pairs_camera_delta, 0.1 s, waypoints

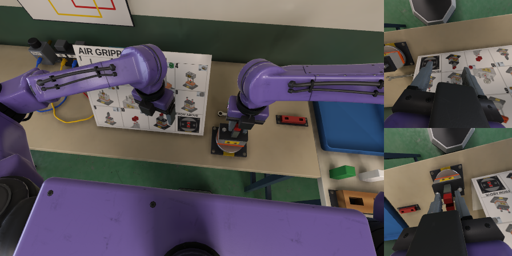R 138 -5 562, 0 41 91, -99 -12 6, 32. L -98 -40 571, 0 41 91, -92 -36 16, 70. Base. Head 6 66. Camera 678, 0 -41 -91

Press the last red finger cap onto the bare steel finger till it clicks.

R: position x=+40 y=-11 z=-50 rotation rx=+0.1 ry=-0.7 rz=-0.3 | L: position x=+0 y=+0 z=+0 rotation rx=-0.4 ry=+0.2 rz=+0.2 | base forward=+0 left=+0 turn_left=+0.1 | head pan=-0.7 tilt=-0.7
